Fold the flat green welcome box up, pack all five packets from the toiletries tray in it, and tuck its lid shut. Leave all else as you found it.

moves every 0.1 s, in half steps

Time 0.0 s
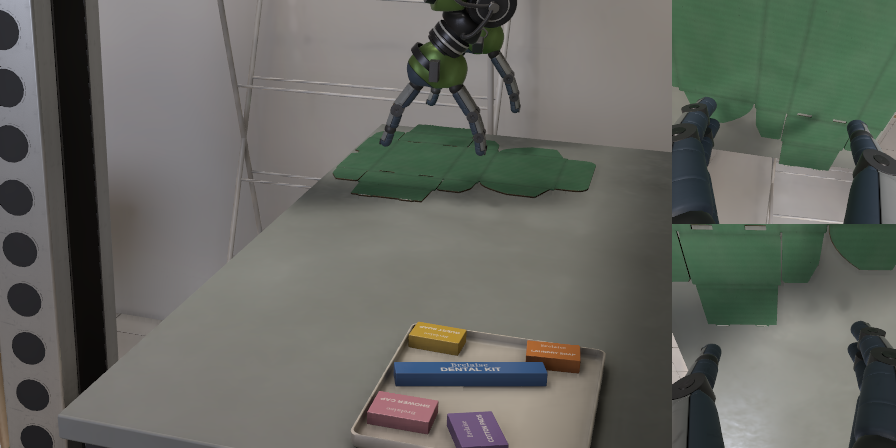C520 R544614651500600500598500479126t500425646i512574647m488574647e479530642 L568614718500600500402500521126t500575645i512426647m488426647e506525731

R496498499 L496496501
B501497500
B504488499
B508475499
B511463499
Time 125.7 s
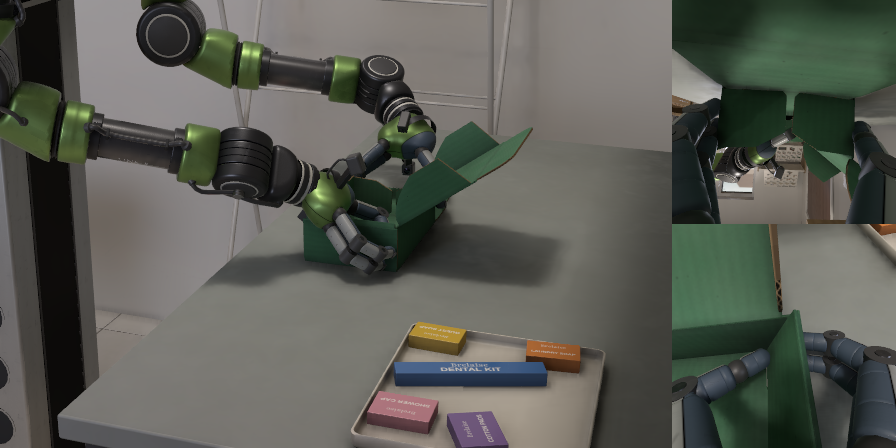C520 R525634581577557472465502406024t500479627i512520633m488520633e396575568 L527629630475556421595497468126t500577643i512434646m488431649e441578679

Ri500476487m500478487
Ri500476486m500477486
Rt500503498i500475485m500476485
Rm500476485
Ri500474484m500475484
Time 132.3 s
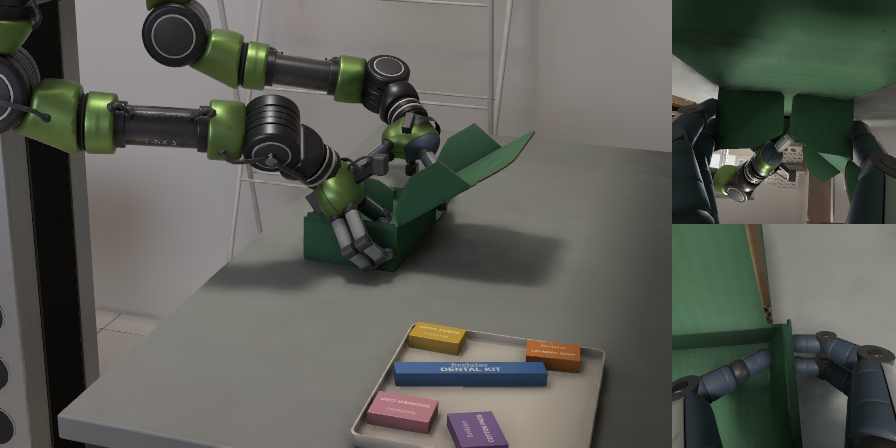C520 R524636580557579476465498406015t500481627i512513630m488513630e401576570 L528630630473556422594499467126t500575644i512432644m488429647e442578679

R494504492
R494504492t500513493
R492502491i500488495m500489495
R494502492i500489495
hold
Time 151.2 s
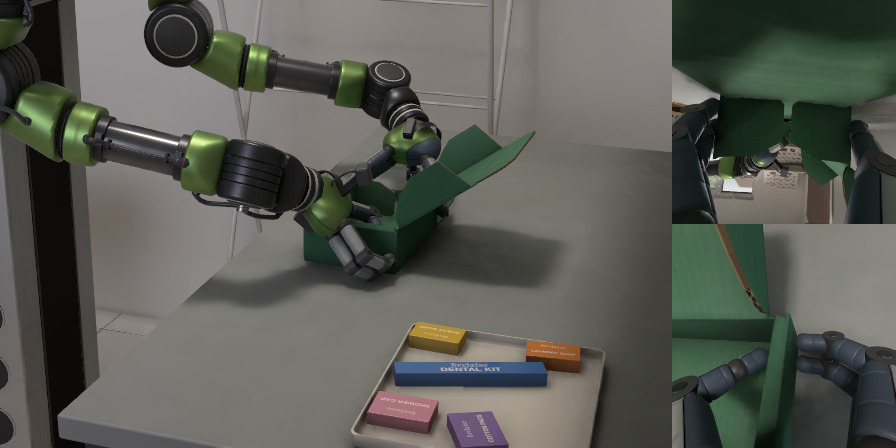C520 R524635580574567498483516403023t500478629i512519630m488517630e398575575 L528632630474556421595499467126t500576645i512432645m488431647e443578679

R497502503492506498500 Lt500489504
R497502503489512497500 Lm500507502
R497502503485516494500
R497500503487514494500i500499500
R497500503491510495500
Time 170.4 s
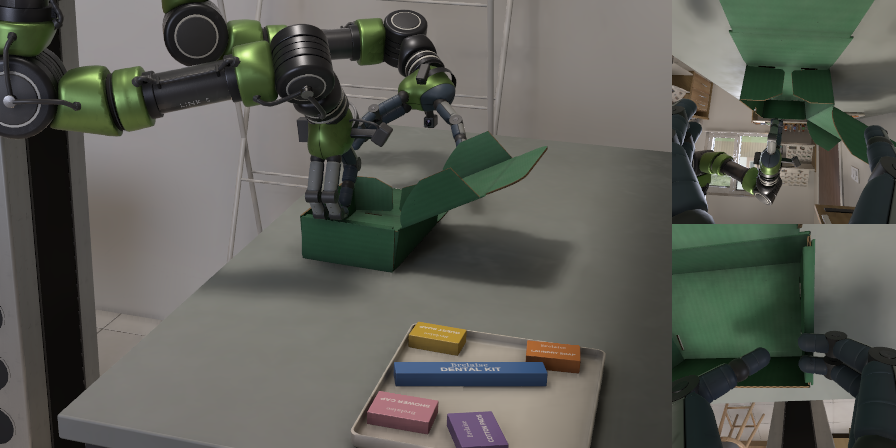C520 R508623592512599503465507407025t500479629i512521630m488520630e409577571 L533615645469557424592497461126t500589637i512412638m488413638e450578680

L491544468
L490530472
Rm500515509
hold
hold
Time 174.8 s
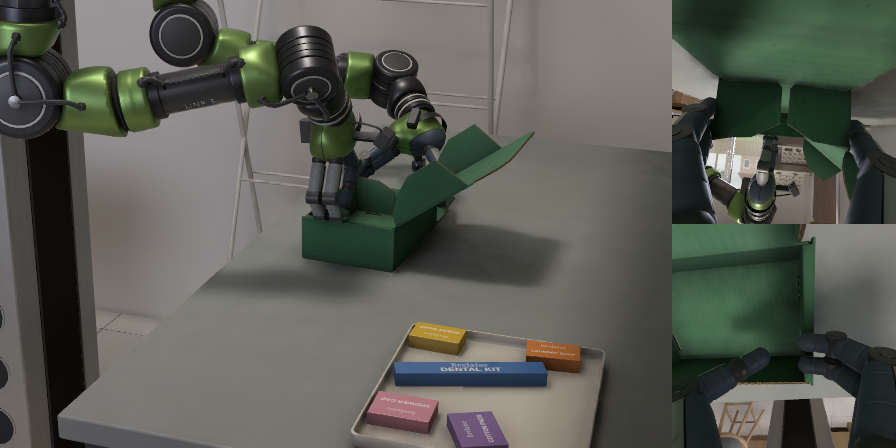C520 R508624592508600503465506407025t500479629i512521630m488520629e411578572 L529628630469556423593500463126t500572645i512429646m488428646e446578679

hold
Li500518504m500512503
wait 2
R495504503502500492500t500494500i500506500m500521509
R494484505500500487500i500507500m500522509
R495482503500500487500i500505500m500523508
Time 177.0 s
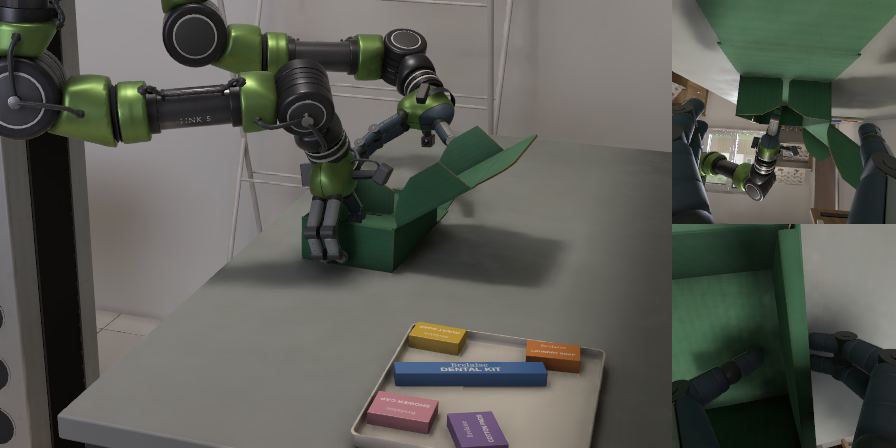C520 R509637586512598481461487409038t500473627i512528631m488528631e410577570 L534620644469556423593498462126t500585640i512417641m488417641e450578680

L522464552
Rt500496503 L512482524500502500500
Rt500495504
hold
Rt500494505
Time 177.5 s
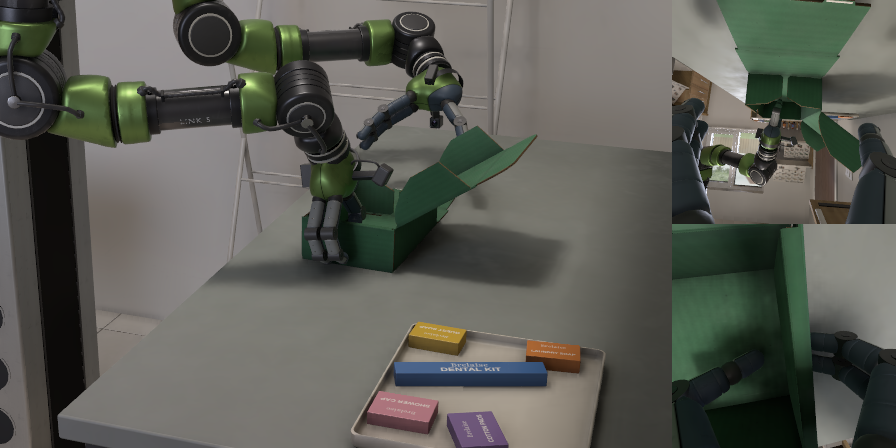C520 R509638586512598482461488409037t500474627i512528631m488528631e410577570 L537615651469556423592498461126t500585641i512417642m488417641e454578681

Rt500494505 L498500499
Rt500493505 Lt500498501i500501501m500502501
Rt500493505 Lt500495502i500504502m500504502
Rt500492506 Lt500493504i500507504m500507504
Lt500493504i500508504m500508505
Rt500491506 Lt500495503
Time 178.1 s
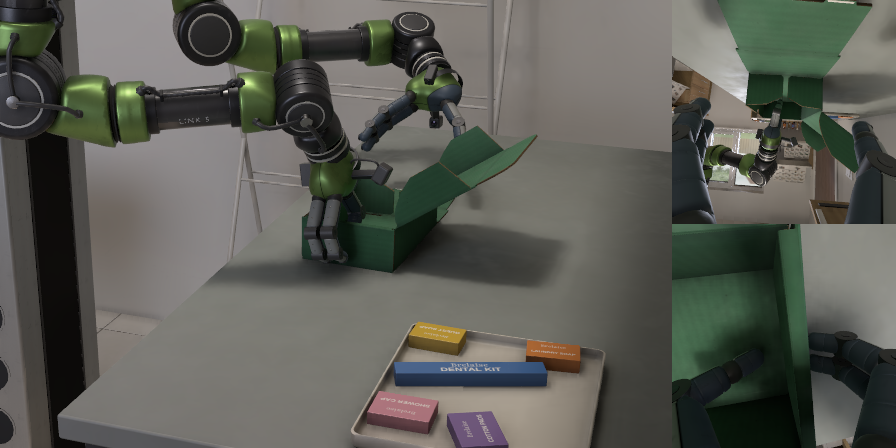C520 R509637586512598482461488409038t500473629i512528631m488528631e409577570 L536616651469556423592498461126t500579643i512422644m488421644e454578681

Rt500491505 Li500503502
Rt500490505
hold
L500500500501500498500t500495500i500505500m500504500
Rt500489505 L498504501505508491500t500488500i500512500m500512500
L495506503509516484500t500489500i500511500
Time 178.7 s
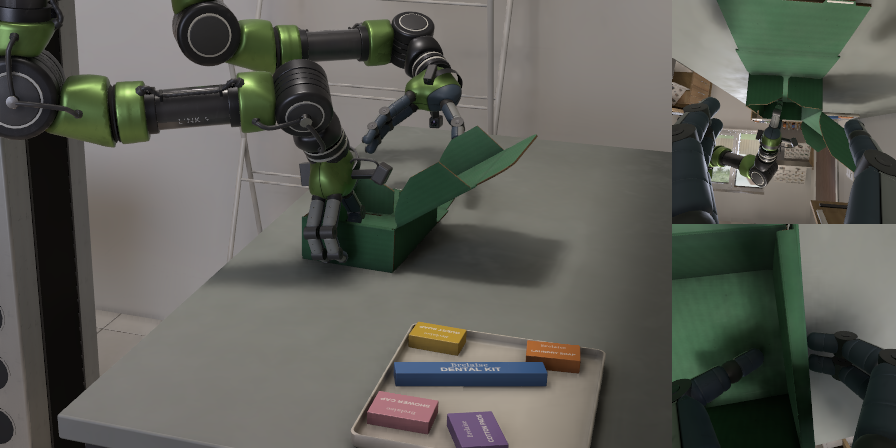C520 R509637586512598482461489409038t500473629i512528631m488528631e409577571 L536616651469557424592497460122t500570646i512432647m488431647e454578681

L494510505511522478500t500489499i500511499m500510499
Rt500488505 L494510505512524474500t500489499i500511499m500510499
L496510505512524474500t500489500i500511500m500511500
Rt500488505 L496508505512524474500t500488500i500513500m500512500
L498508508511524476500t500488498i500513497m500512498
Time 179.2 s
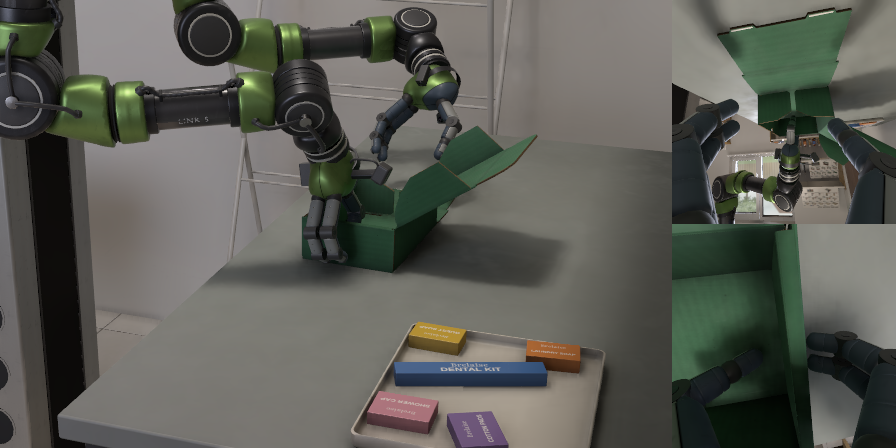C520 R509637586512598482461489409039t500472629i512528631m488528631e409577571 L535618652468568434583486446090t500554645i512447646m488447647e454578681

Rt500487505 L500508508511524476500t500488494i500512493m500512494
L502508507509524476500t500487488i500514486m500513488
L502506507510524474500t500487486i500512487m500513486
Rt500487505 L502502507509524476500t500489490i500511491m500511490
L503500505509524476500t500495498i500498500m500500499
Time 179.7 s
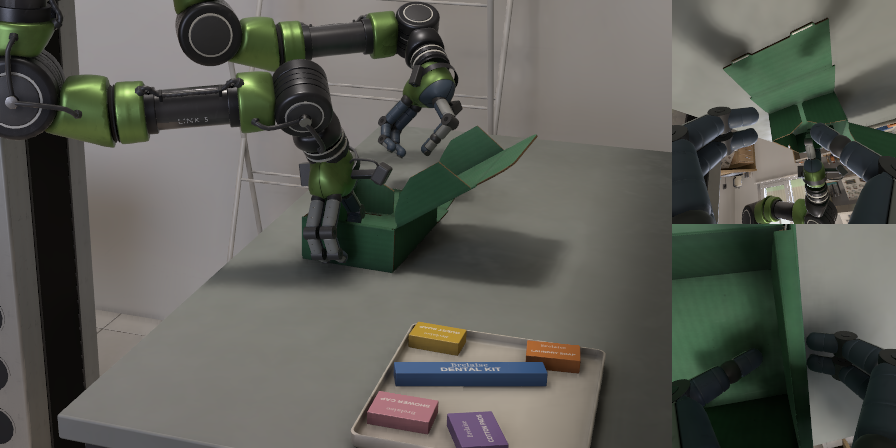C520 R509637586512598482461489409039t500472629i512528631m488528631e409577571 L535620654472580447566476429045t500532631i512470631m488470632e455578681

L505500506509526476500t500496497i500502498m500502498
Rt500486505 L505500506507526475500t500496499i500504499m500505499
L505498506507526475500t500492496i500507497m500503498
L507498504507524475500t500486493i500511496m500507496
L508498502507524475500t500498499i500501500m500502499
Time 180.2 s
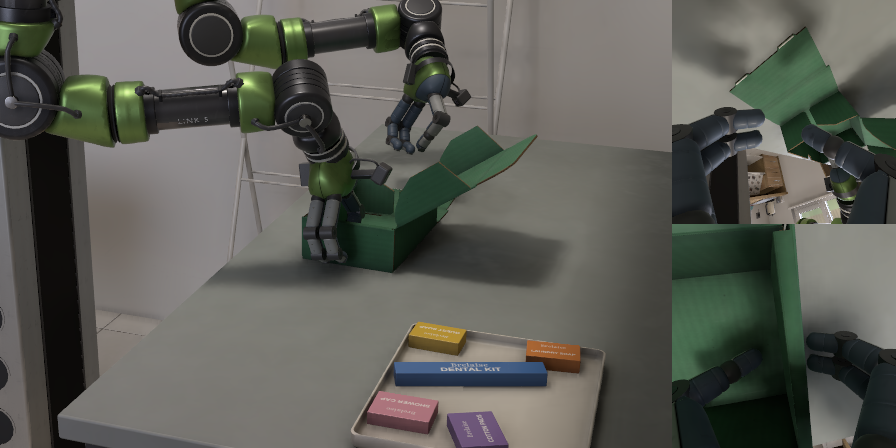C520 R509637586512598483461489409039t500471629i512528631m488528631e409577571 L536620656478587457547471417034t500525628i512475630m488473631e455578681

L510498503506524475500t500504502m500501500
L508500502506526475500m500499502
L510500503506526475500t500504502
L510500501505526476500
L511500499505526476500
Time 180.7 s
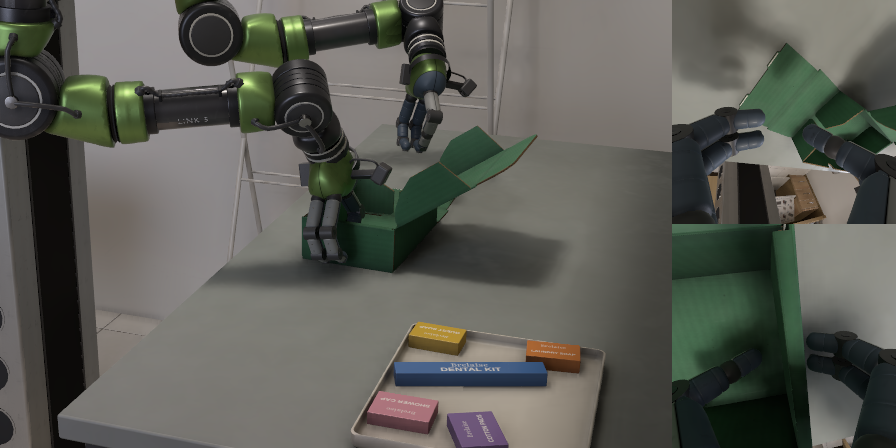C520 R509637586512598483461489409040t500471629i512528631m488528631e409577571 L539620656489593465521468408034t500526629i512475630m488475631e456578680

Rt500486506 L511502499503526476500
L509504498503526476500
Rt500485506 L509508498504526478500
L506514500508528481500
Rt500485505 L503524503512530489500
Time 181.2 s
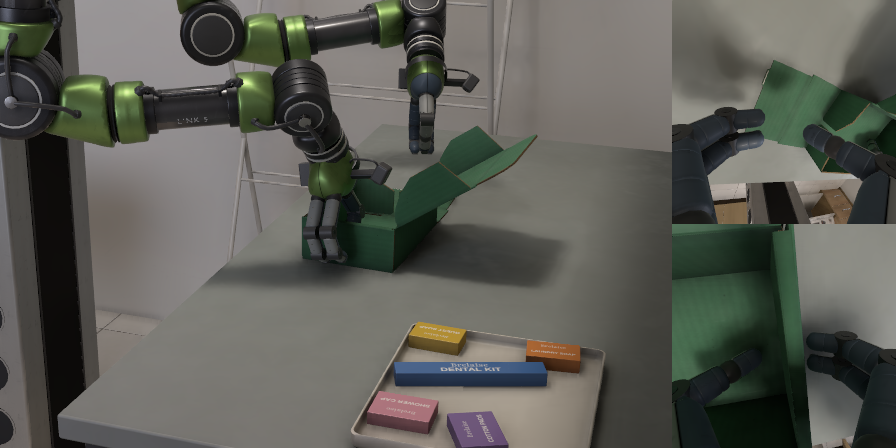C520 R509637586513598483461489409040t500471630i512528631m488528631e409577571 L541621656499595469499469405034t500526629i512475630m488475631e457578680

L499534504516530494500
L498540506518530497500
L496542505520532497500
L496542505519532499500
L496538505517530499500
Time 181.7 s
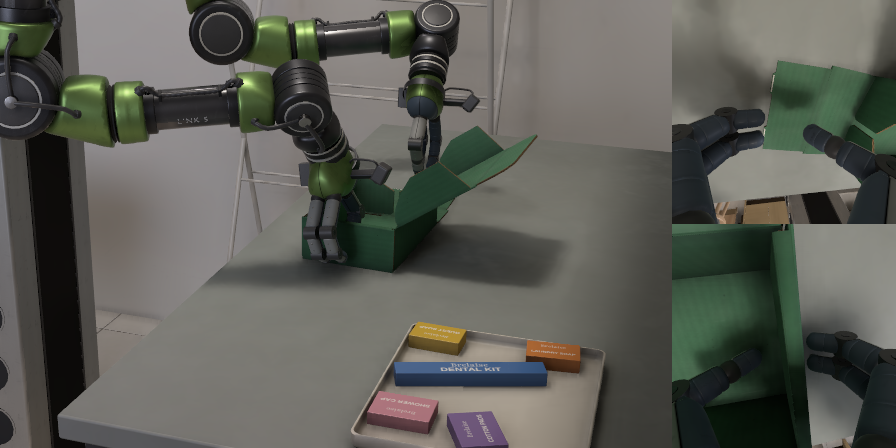C520 R509637586513598483461489409040t500471630i512528631m488528631e409577571 L540630658497599483472483406034t500526629i512475630m488475631e461577680

L499526504511520499500
hold
hold
L499500502502500501500
Rt500485505
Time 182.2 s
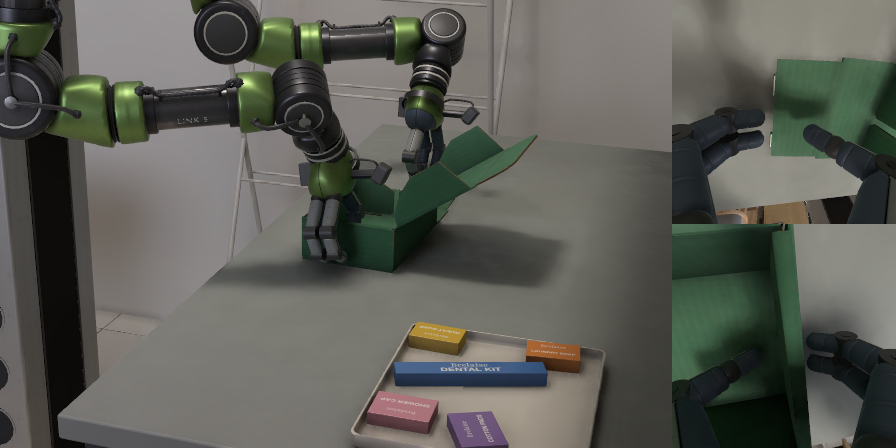C520 R509637586513598483461489409040t500471630i512528631m488528631e409577571 L540633658496599488464488408034t500526629i512475630m488475631e463577679

L500500500
L500502500
L499512498
L497522495
L496530493
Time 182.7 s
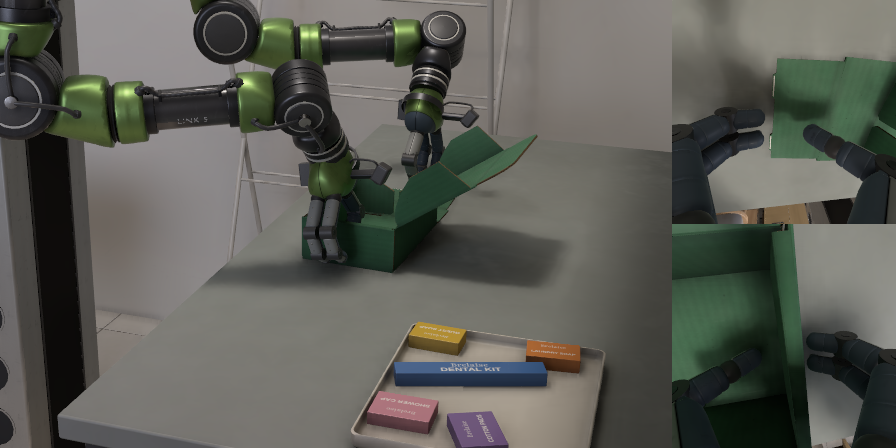C520 R509637586513598483461489409040t500471630i512528631m488528631e409577571 L540634658496599489464488408034t500526629i512475630m488475631e463577679

L497530491
L496520486
L493510481
hold
L497502491
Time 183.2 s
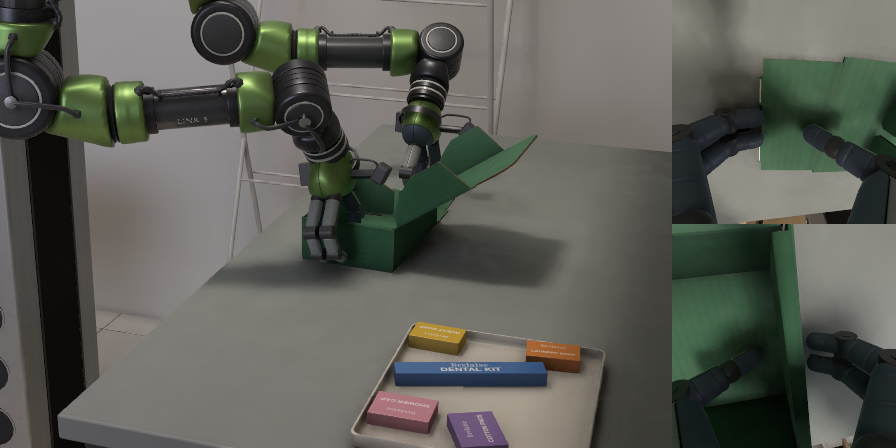C520 R509637586513598483461489409040t500471630i512528631m488528631e409577571 L539638655496599489464488407035t500526629i512474630m488474630e462577679

hold
Rt500484505 Li500502500m500502500
Li500503500m500503500
hold
L497502495i500504500m500504500
L497498495
L496494493m500505500
L496490493i500505499
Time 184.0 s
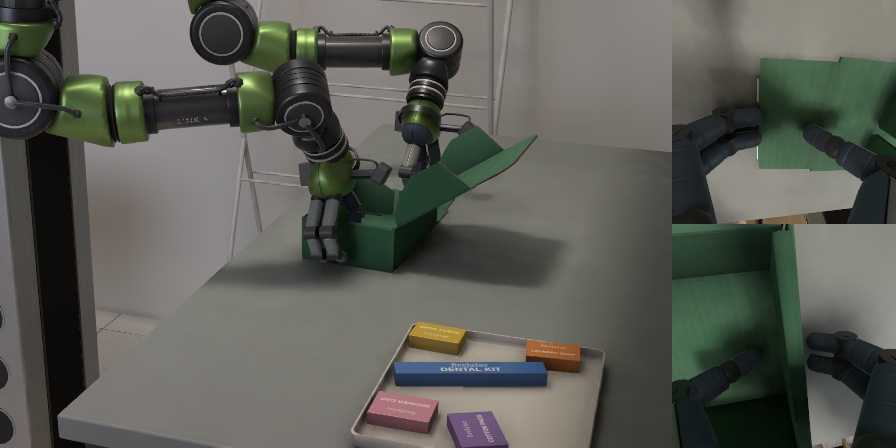C520 R509637586513598483461489409040t500471629i512528631m488528631e409577571 L539638655496599489464489407037t500526629i512473631m488472631e461577679

L496484493i500506499m500506499
L497478491i500507498m500507498
L495474488m500508497
L493472483i500508497m500509497
L491472481i500509497m500509496
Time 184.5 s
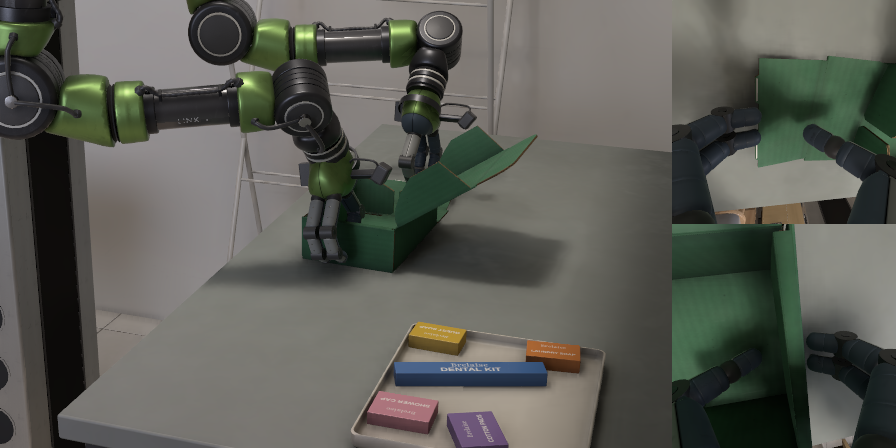C520 R509637586512598482461489409040t500471629i512528631m488528631e409577571 L538633654496599489464489407038t500526629i512472632m488471632e461577679

L490474478m500510496
L488476476i500510496m500511496
Rt500484505 L490484478
R496518499 L501508504494500500500i500510497m500510497
L511536533489500501500
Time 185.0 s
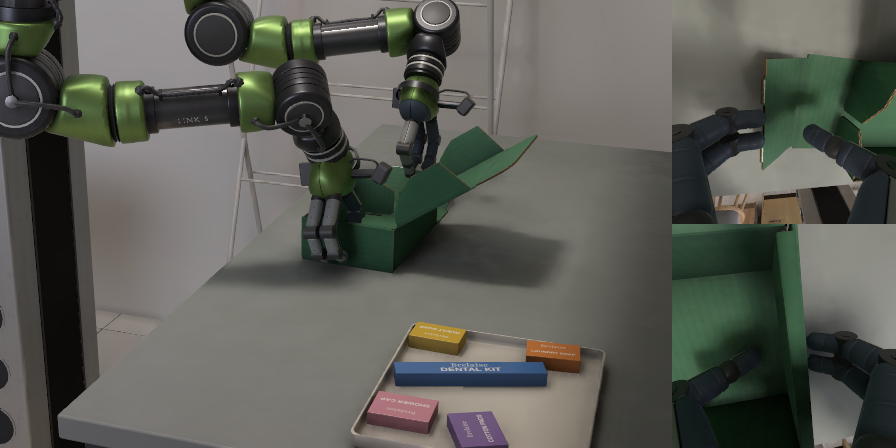C520 R509637586513598482461489409041t500470630i512528631m488528631e409577571 L537628651496599489464488408032t500526629i512477629m488477629e460577679

L514558538
L508562521i500503500m500504500
L501544498i500501501m500502501
Rt500486505 L494522484i500500501m500501501
L491500481i500500501m500501500
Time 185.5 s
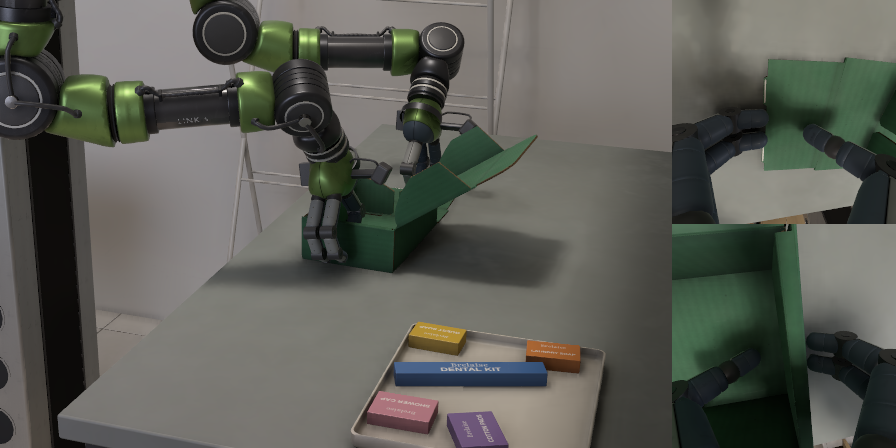C520 R509637586513598483461489409041t500470629i512528631m488528631e409577571 L539638656496599485464485408032t500526629i512477631m488477630e462577679

L493488483m500502499
L493480483499500498500i500503499m500504499
L490474478497502497500i500505498m500506498
L484456464495502496500
L478442449494500498500i500508497m500510497
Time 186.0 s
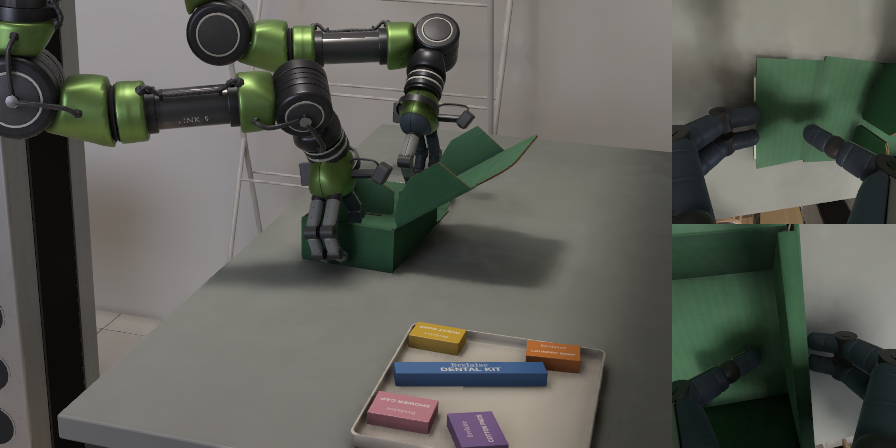C520 R509637586513598482461489409040t500471629i512528631m488528631e409577571 L538633653498599484463485408040t500526629i512470633m488469632e460577679

L471434435492500498500i500511496
Rt500485505 L467438423492502498500i500512496m500514497
L466448419490502497500i500511497m500512498
L468452419489500497500i500501500m500503500
L468462419489500497500i500496501m500496501
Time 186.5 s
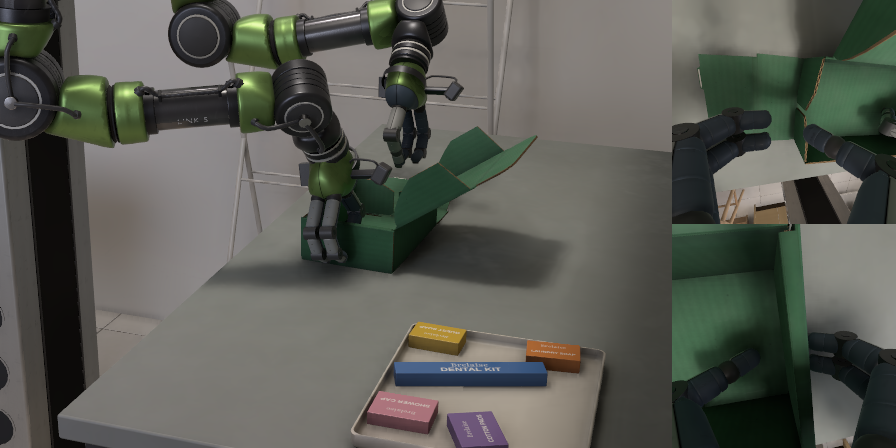C520 R509637586513598483461489409041t500469629i512528631m488528631e409577570 L532619637501598480462481409028t500526629i512481629m488482629e454578678

L469470424489500497500i500494502m500494502
Rt500487505 L483466459
Rt500488505 L500452500m500497501
L512444529498500501500
L516446538497500503500
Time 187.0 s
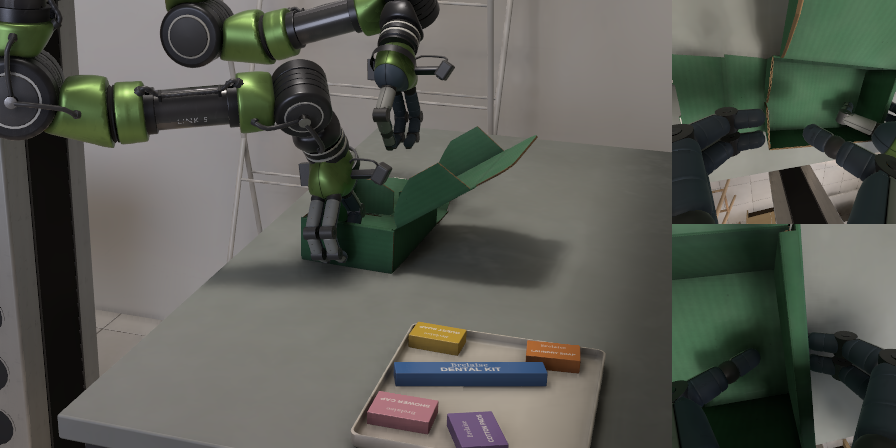C520 R509637586513598483461489409041t500470629i512528631m488528631e409577571 L529610630502597475462477410034t500526629i512475630m488476631e452578678

L512462529
hold
Rt500488506
hold
hold
Rt500488505
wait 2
L502502501
hold
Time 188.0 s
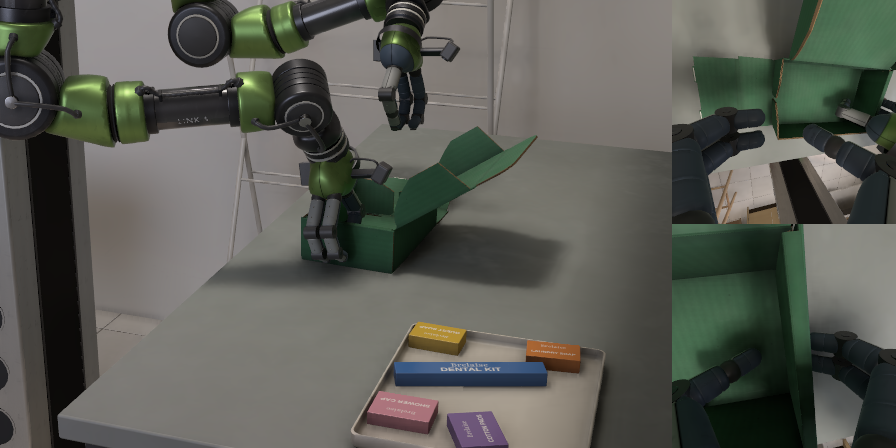C520 R509637586513598483461489409040t500471630i512528631m488528631e409577571 L530605633501596474462476411034t500526629i512475630m488475631e454578678

hold
hold
L515524534506500502500t500504500i500496500m500495500
Rt500488504 L528548567512500502500t500506500i500494500m500494500
L538566591516498503500t500505500i500495500
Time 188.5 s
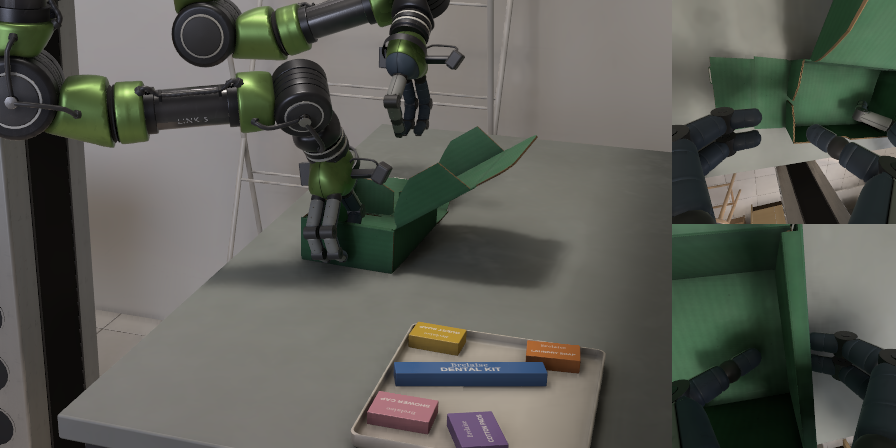C520 R509637586513598483461489409040t500471630i512528631m488528631e409577571 L532609638501597477462478410040t500529629i512472631m488472631e456578678

L538574595516498503500
L535582586510500503500
L527588569505500506500
L517596543
L506596516503500505500
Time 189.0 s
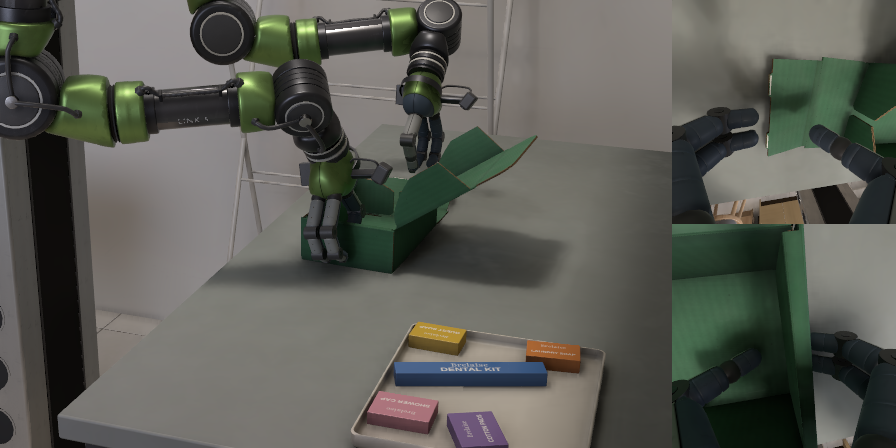C520 R509637586513598483461489409040t500471630i512528631m488528631e409577571 L539630656497598482464482408045t500532629i512470631m488469631e461577680

L497574491
L491546474504500499500
L488522465
L485506466
L489490474
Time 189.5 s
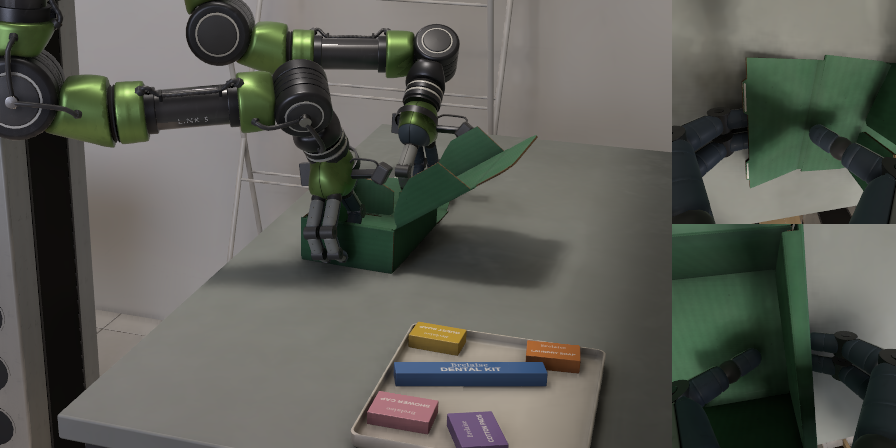C520 R509637586513598483461489409040t500471629i512528631m488528631e409577571 L537638651497599485464485408045t500532629i512470631m488470630e460577679

L493478483
Rt500489505 L494466484498500499500
L491456481497500497500
L488446469495500496500
L483440457495500496500
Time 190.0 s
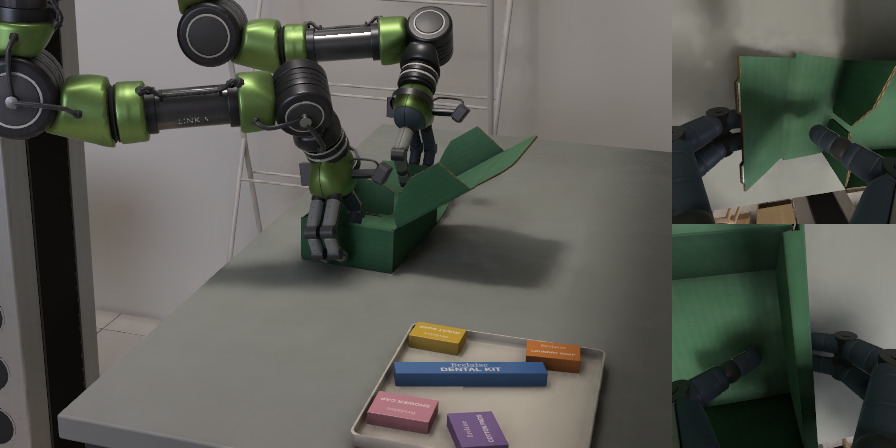C520 R509637586513598483461489409040t500471630i512528631m488528631e409577571 L535629646499598483463483408046t500532629i512469631m488469631e457578678

L480442448495500496500
L475446443493500496500i500501500
L475454438492502498500m500501500
L473460436490502497500
L471470431490502497500i500502500
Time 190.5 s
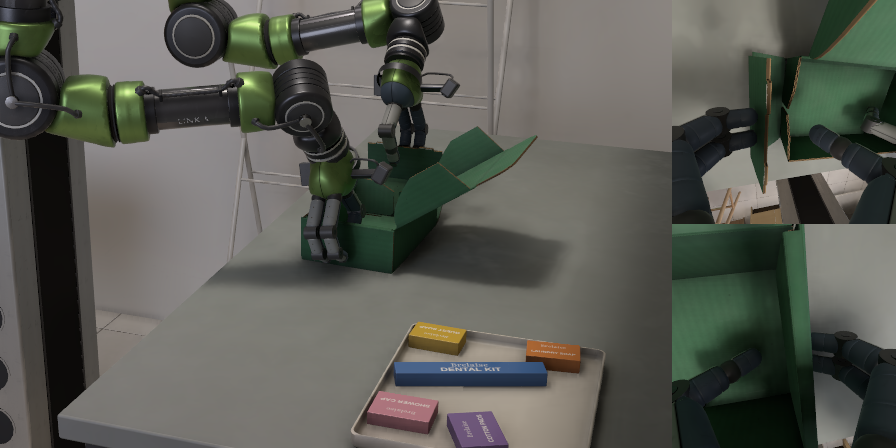C520 R509637586513598483461489409040t500471630i512528631m488528631e409577571 L530617632501598478462480410046t500532629i512469631m488468631e453578678

L472476433490500497500m500502500
Rt500488504 L486468464i500501500
L501456502496500501500
L512444529i500499500m500502500
L516444536498500501500
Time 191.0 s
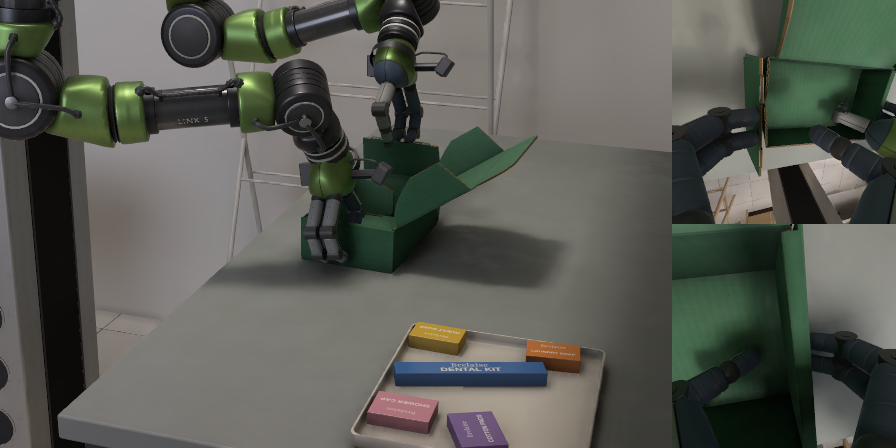C520 R509637586513598483461489409041t500470629i512528631m488528631e409577571 L528608629502597474462477410045t500532629i512470631m488469631e452578678

Rt500489505 L513460527
L506482514499500502500
L501496504m500499500
Rt500489505
hold
L504502507500498500500m500501500
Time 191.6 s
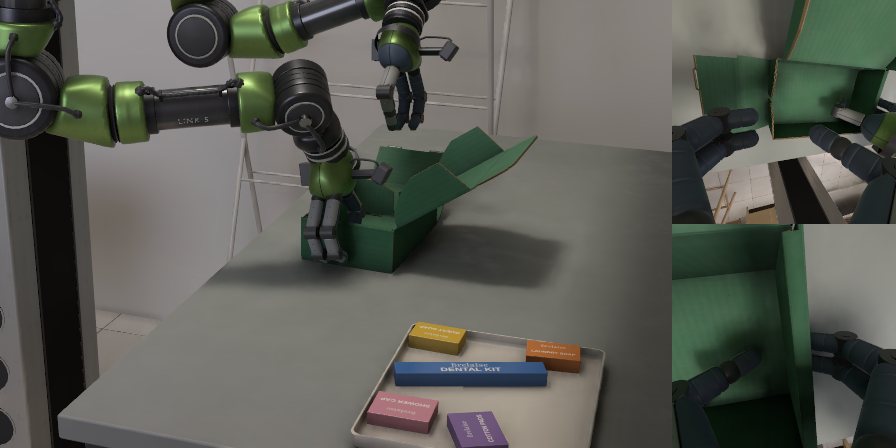C520 R509637586513598483461489409040t500471629i512528631m488528631e409577571 L529604632501597474462476411045t500532629i512469631m488469631e454578678

L519512541498490499500t500496499i500503499m500503499
L535522579495480496500t500497500i500503500m500502500
L548530606493472496500t500495498i500504499m500504499
L550534613493470496500t500500501i500500501m500501500
L552546612493476496500i500500501
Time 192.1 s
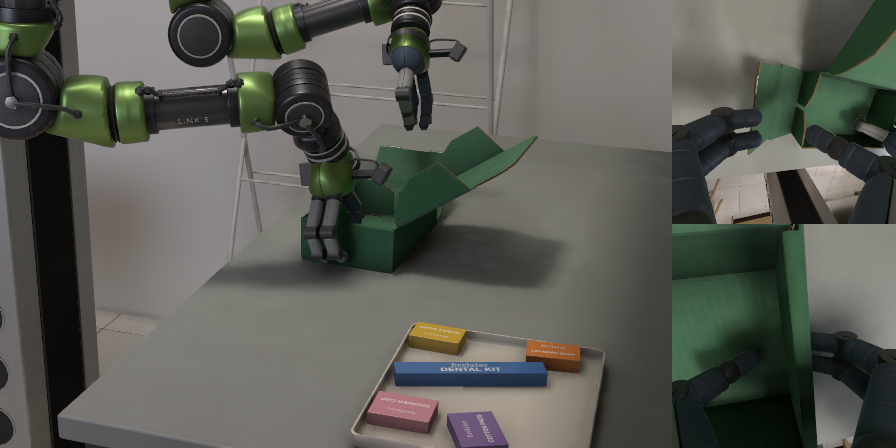C520 R509637586513598483461489409040t500471629i512528631m488528631e409577571 L537609648507595470475473407038t500528628i512472630m488473630e453578679

L551558601493484496500i500499500
Rt500489505 L546578576488492498500
L537592544482500499500
L516588496475506501500
L498570451468510501500
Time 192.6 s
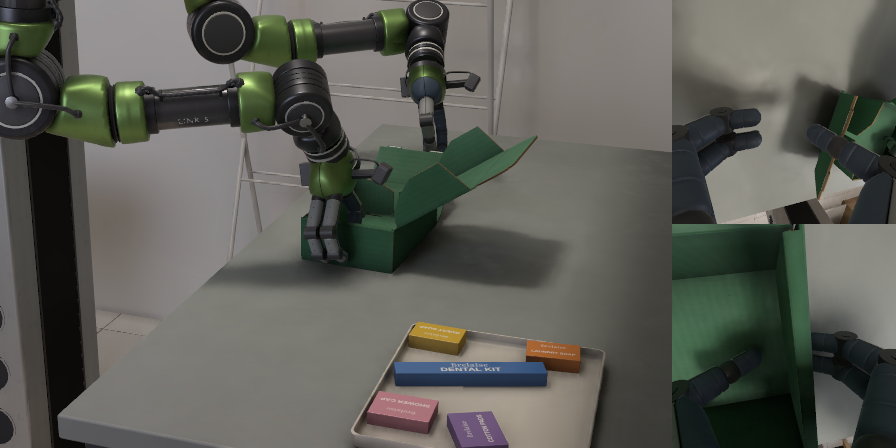C520 R509637586513598483461489409040t500471629i512528631m488528631e409577571 L546626662509591459480461410040t500529630i512472630m488473630e460577682

L482540420468514503500
L476512407466516500500
L473488410465520498500
L473476415464522495500
L477474422465524492500t500500499
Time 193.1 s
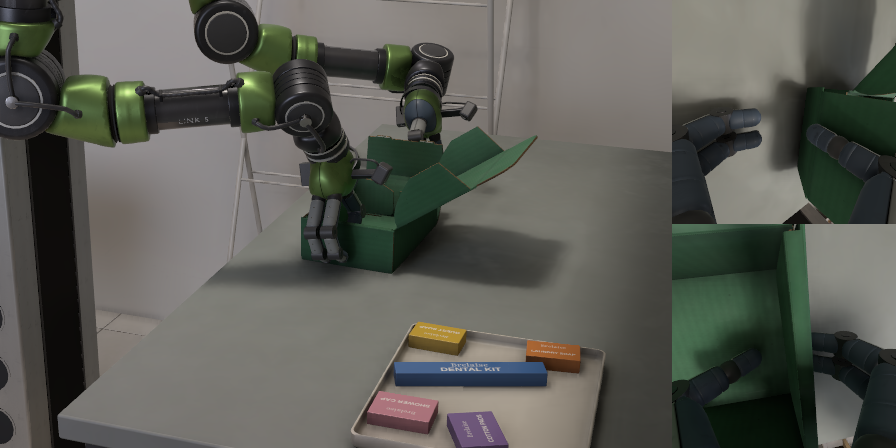C520 R509637586513598483461489409040t500471629i512528631m488528631e409577571 L541628643502577436469440427040t500529630i512472630m488473630e462577681

L479478425467522486500
L481486432477518479500
L481494438488512469500
L485500452505504464500t500501501
Rt500488506 L486508462516496461500t500505503
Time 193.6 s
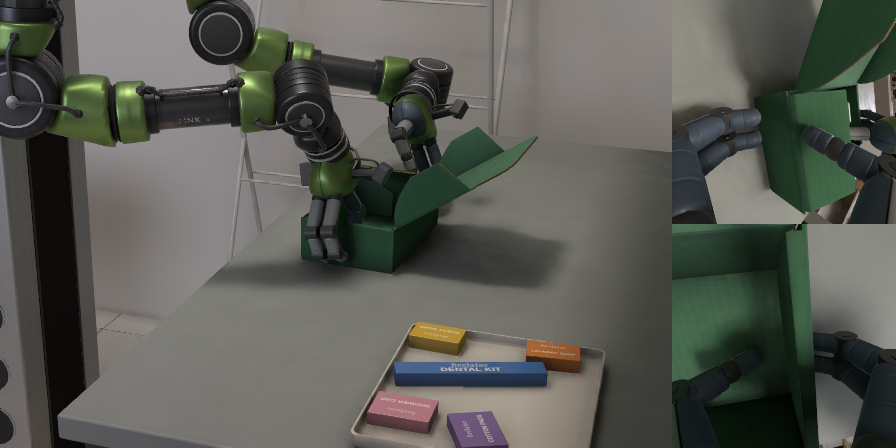C520 R509637586512598482461489409039t500472629i512528631m488528631e409577571 L537625628506566425449438441037t500526627i512472630m488473630e459577679

L490514472524490463500t500505503
L491518481527484466500t500503502
L494520486528480469500t500502502
L494524492528476471500
L493524494527474473500t500500501
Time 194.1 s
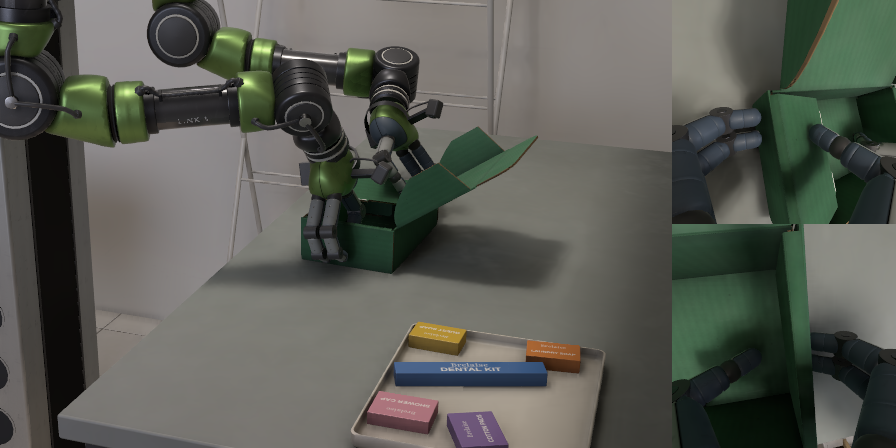C520 R509637586513598483461489409040t500471630i512528631m488528631e409577571 L536628624529574439443462427042t500531630i512472630m488473630e444578679

Rt500488505 L494524498526474474500t500499500
L496516499518482482500t500498500
L498510499509492490500
Rt500488504 L500504500
Rt500489504 Lt500498499
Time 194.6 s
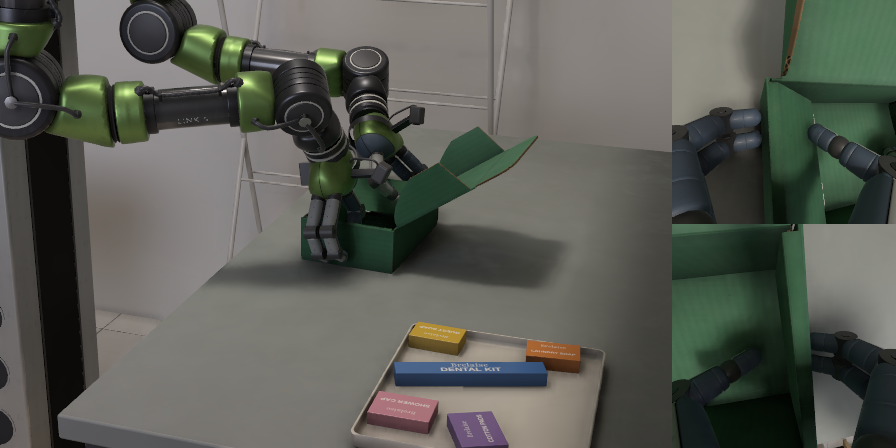C520 R509637586513598483461489409040t500471630i512528631m488528631e409577571 L535631624547576455450481415041t500530630i512472630m488473630e435577682

hold
hold
hold
hold
hold
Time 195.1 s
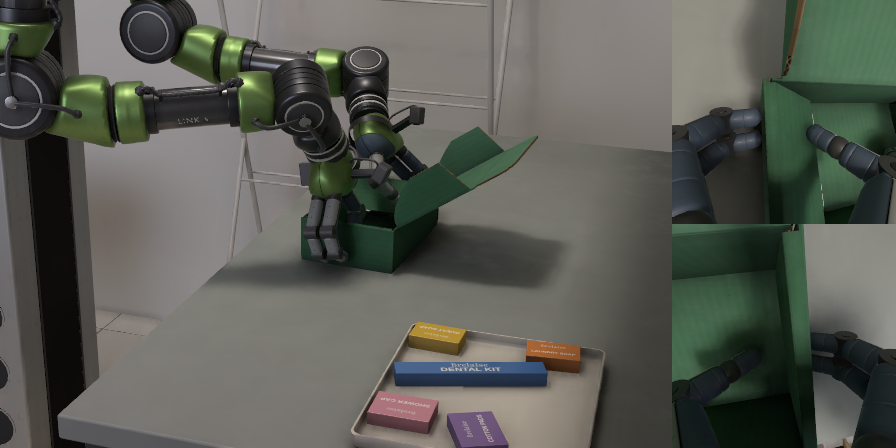C520 R509637586513598483461489409040t500471630i512528631m488528631e409577571 L535632624547576455450481415040t500529630i512472630m488473630e435577682

L501504502502498499500i500505500m500505500
L503506505504496495500
Rt500489504 L502508507506494493500i500505500
L500510506506494493500i500505500m500499500
L500510506506496495500i500505500m500499500
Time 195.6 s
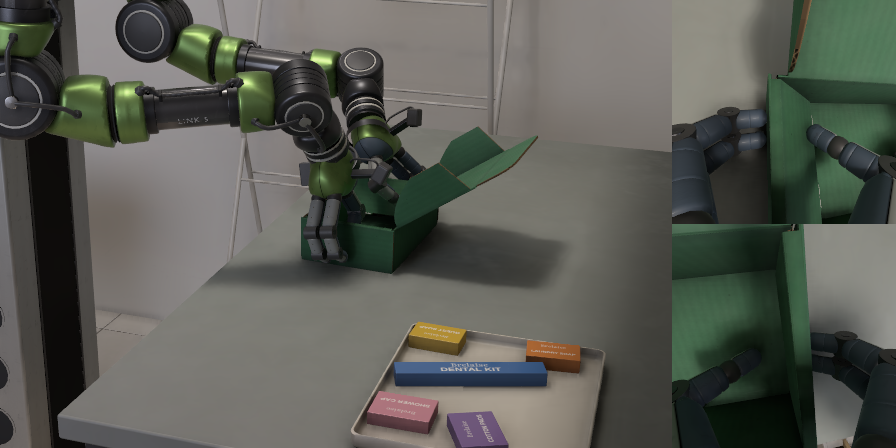C520 R509637586513598483461489409040t500471630i512528631m488528631e409577571 L535633625551576459452486413035t500529629i512478630m488476630e433577682

L500510506504496495500i500505500
L502510507504496495500i500505500
R496512499497500503500 L500510508506494493500i500505500
R497480497501500502500 L502508509506494493500t500496498i500501499m500503499
R499442496508498502500 L502508507506494493500t500489495i500505497m500508497
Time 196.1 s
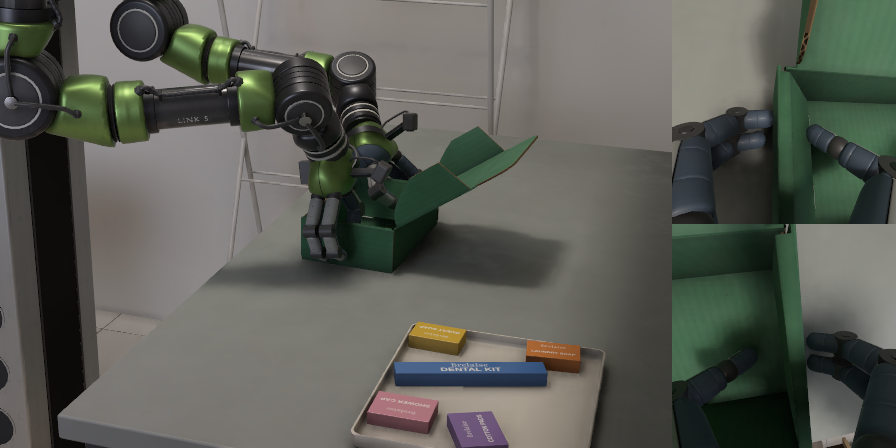C520 R508635586512598484461490409047t500464633i512528631m488528631e409577571 L536635627556575464455491411031t500527629i512483630m488477630e431577683

R506410500513498500500t500493502 Lt500483491i500509494m500512495
R514400508516500501500t500506498 Li500510495m500511496
R532420533517508507500t500510496 Lt500492498i500510497m500507499
R550448555515514513500 Li500510497m500506499
R566470572514518517500
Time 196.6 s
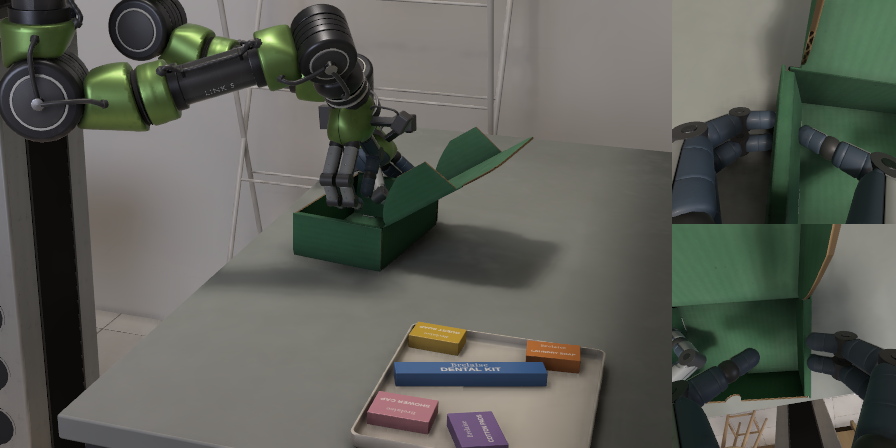C520 R515618592507600495457499410041t500470630i512528631m488528631e417578572 L536635627557575466456493410018t500520626i512486629m488485628e430577684

R569484577514520517500 Lt500493498i500510496m500506498
R561494575512520516500 Lt500492498
R551504567509520517500 Lt500491497i500511495m500507497
R544510561509520517500 Lt500489495i500512494m500508495
R540512556507520517500 Lt500487494i500513493m500510494
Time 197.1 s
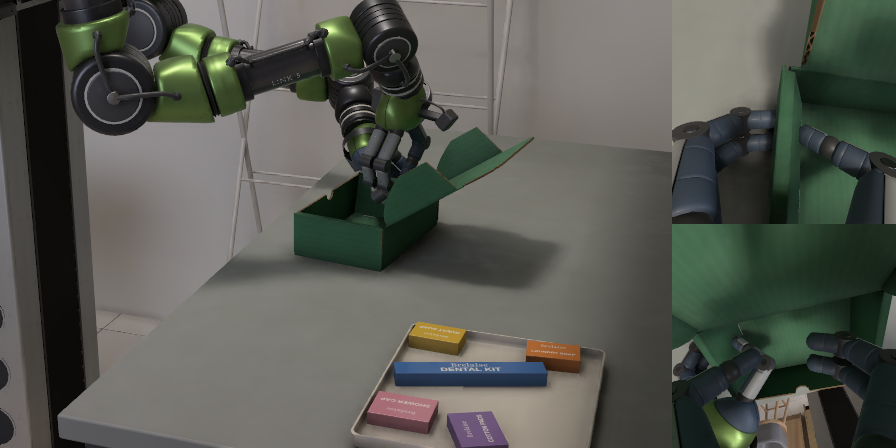C520 R528618608493600503443498418041t500470630i512528631m488528631e437577575 L536635627557575466456493410017t500519627i512486630m488485629e430577684

R526510537505514512500 Lt500488494
Lt500487494i500514492m500511494
Lt500488495
hold
hold
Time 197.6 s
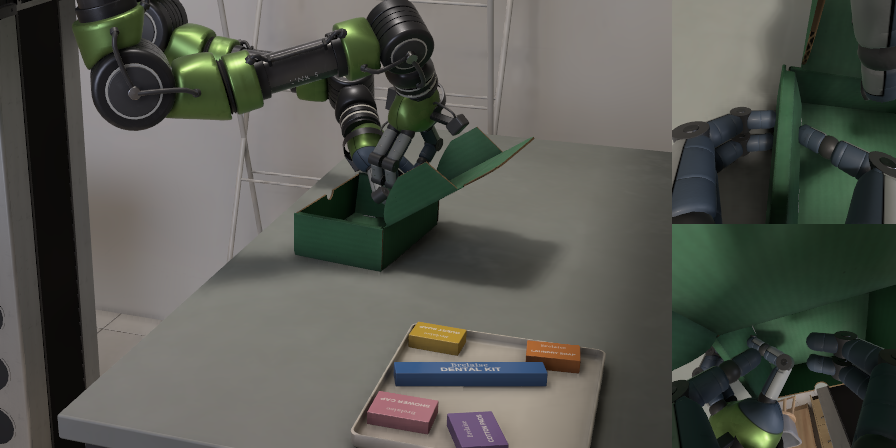C520 R530619611489599505440497420041t500470630i512528631m488528631e442576576 L536635627557575466456493410017t500519627i512486630m488485629e430577684

hold
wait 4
L498502501498500501500m500512492
L498500501493500502500
L498500501491500503500
L499500502490500505500
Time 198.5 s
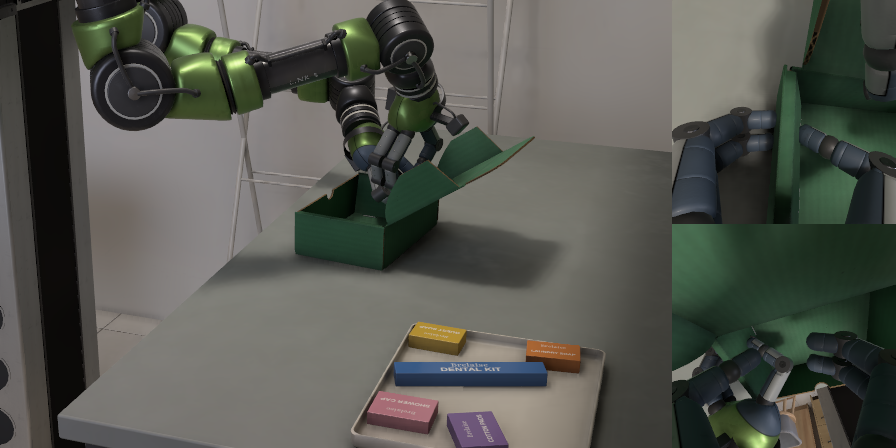C520 R530619611489599505440497420041t500470630i512528631m488528631e442576576 L536635627556574463456489411017t500519627i512486630m488485629e430577683

L499498504492500506500
L499498504493500504500
L499498502
hold
hold
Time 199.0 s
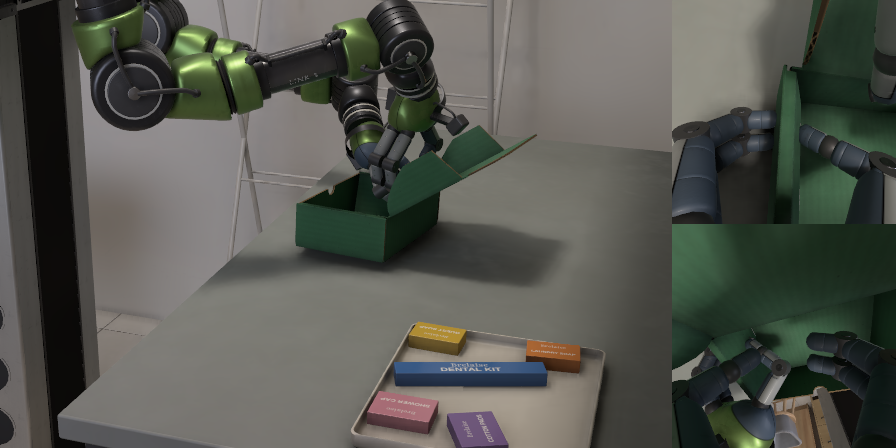C520 R530619611489599505440497420041t500470630i512528631m488528631e442576576 L536635628554574460456484411017t500520627i512486630m488485628e431577682

hold
Lt500488496i500514493m500512492
hold
hold
hold
hold
